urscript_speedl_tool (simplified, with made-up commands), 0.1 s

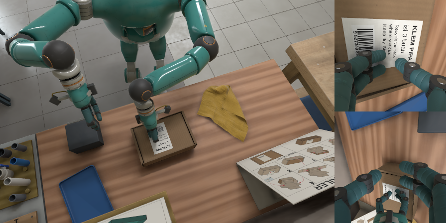R -225 624 202, 17 87 -47, -29 50 82, 24, tips 0 -21 145, 12 20 146, -12 20 146. L -42 759 189, 14 92 -38, 30 -40 -86, 12, tips 0 15 145, 12 -14 146, -12 -14 146. Base. Camera 1646, 1 93 36, 100 -1 0

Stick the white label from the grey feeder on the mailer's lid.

right: speedl(in_tool([0.000, 0.000, 0.000, 0.00, 0.00, 0.00]), a=5)
right: rq_move(206)
right: set_thumb([0.000, 0.000, 0.000])
right: set_index([0.000, 0.000, 0.000])
right: set_middle([0.000, 0.000, 0.000])
left: speedl(in_tool([-0.002, -0.122, -0.024, 0.00, 0.00, 0.00]), a=5)
left: rq_move(228)
left: set_thumb([0.000, 0.000, 0.000])
left: set_index([0.000, 0.000, 0.000])
left: set_middle([0.000, 0.000, 0.000])
set_base([0.000, 0.000, 0.00])
